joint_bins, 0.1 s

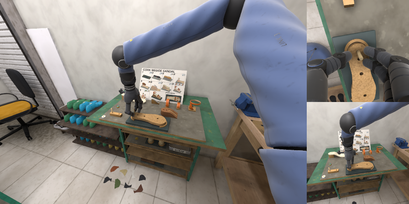R joints 130 15 -118 110 -66 23 -141, 711 13 81, 14 -5 -99, 78 -61 14, 24, tips 0 -25 177, 15 22 178, -15 22 178. Torso joints 513. Base. Head -9 30. Camera 145 -18 474, 85 -14 -50, -16 -99 0

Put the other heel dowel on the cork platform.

130 129 129 127 126 131 126 40 128 128 128 128 128 128 128 128 128 128 128 128 128 128 128
